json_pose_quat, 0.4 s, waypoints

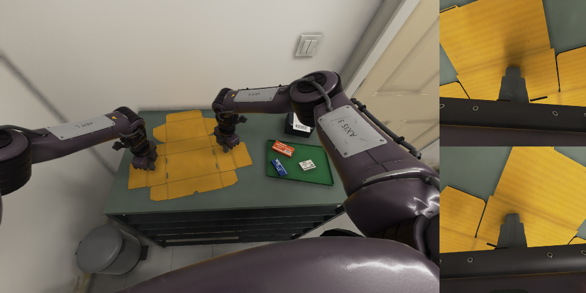R 590 -183 15, 0 0 -100, -90 -43 1, 0. L 586 151 15, 0 0 -100, 91 -42 0, 0. Base. Head -16 52. Camera 131 -21 669, 59 -17 -79, -27 -96 0
{"right": {"position": [0.590, -0.183, 0.015], "rotation": [0.003, 0.846, -0.533, -0.001], "gripper": 0.000}, "left": {"position": [0.586, 0.151, 0.015], "rotation": [0.000, -0.842, -0.540, -0.001], "gripper": 0.000}, "base": [0.000, 0.000, 0.000], "head": [-0.278, 0.909]}

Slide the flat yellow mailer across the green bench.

{"right": {"position": [0.564, -0.180, 0.007], "rotation": [0.001, 0.846, -0.534, 0.000]}, "left": {"position": [0.555, 0.151, 0.005], "rotation": [-0.001, -0.842, -0.540, -0.001], "gripper": 0.001}}
